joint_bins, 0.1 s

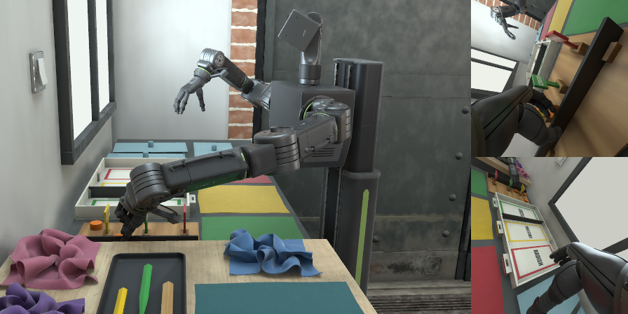R joints 130 99 -97 134 101 -81 13, 353 -320 213, 0 0 -100, 90 44 0, 81, tips 13 -10 103, 18 89 104, 3 90 105, -11 90 102, -24 88 86. L joints 85 47 -96 41 145 -78 -128, 625 357 45, 43 -18 -89, 22 97 -9, 24, tips 13 -21 104, 20 -57 105, 5 -57 105, -8 -34 55, -18 -33 50. Torso joints 603. Base. Camera 679 1437 501, -26 -93 -25, -96 26 3

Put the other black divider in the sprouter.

128 128 128 128 128 128 128 255 128 128 128 128 128 128 128 128 128 128 128 128 128 128 128 127 128 129 128 128 128 127 75 128 128 128 128 128 128 128 128 128 128 128 128 128 128 128 128 128 128 128
